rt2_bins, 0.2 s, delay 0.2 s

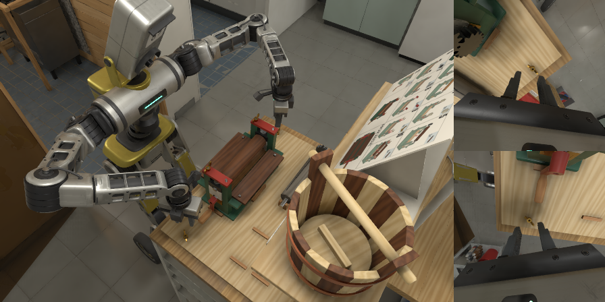R 407 -187 997, 0 0 -100, 91 42 0, 34. L 386 333 993, 0 0 -100, -58 82 0, 34. Base. Camera 819 -457 1932, -41 47 -79, 77 64 -2

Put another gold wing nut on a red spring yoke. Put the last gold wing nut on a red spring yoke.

0 129 125 114 128 127 137 175 128 130 114 128 128 172 175 128 128 128
